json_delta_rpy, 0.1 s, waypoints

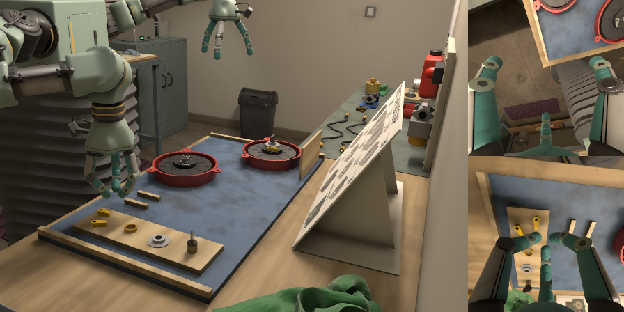R 393 -436 78, 0 0 -100, 64 77 0, 17, tips 0 -17 146, 14 8 146, -14 8 146. L 490 107 290, 0 0 -100, 0 -100 0, 142, tips 0 82 147, 71 -41 147, -71 -41 147. Base. Camera 767 -1119 452, -18 91 -37, 98 20 3

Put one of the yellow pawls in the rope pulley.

{"right": {"position": {"x": -6.1, "y": -20.8, "z": -12.9}, "rotation": {"roll": 0.1, "pitch": 0.1, "yaw": -5.0}, "grip": 0.15, "thumb": {"thumb_x": 0.0, "thumb_y": -1.4, "thumb_z": 0.8}, "index": {"index_x": 2.9, "index_y": 1.6, "index_z": 1.1}, "middle": {"middle_x": -2.6, "middle_y": 1.3, "middle_z": 1.1}}, "left": {"position": {"x": 0.4, "y": 0.8, "z": -0.2}, "rotation": {"roll": -0.1, "pitch": 0.0, "yaw": 0.0}}, "base": {"forward": -0.3, "left": -0.2, "turn_left": 0.0}}
